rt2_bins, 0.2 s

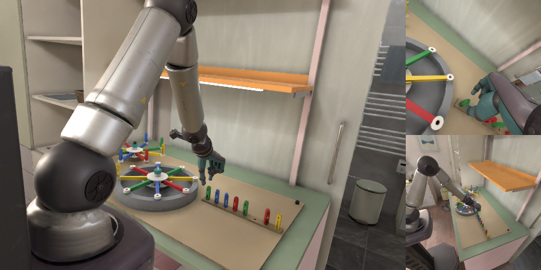R 591 31 95, 5 -1 -100, 99 -9 5, 16, tips 15 25 125, 15 68 125, 6 44 74, -10 40 66, -21 39 59. Base. Camera -179 -339 483, 86 45 -26, 48 -87 8

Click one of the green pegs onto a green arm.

0 129 126 126 128 128 126 212 128 128 128 128 128 128 128 128 128 128 128 128 128 128 128 128 128 128
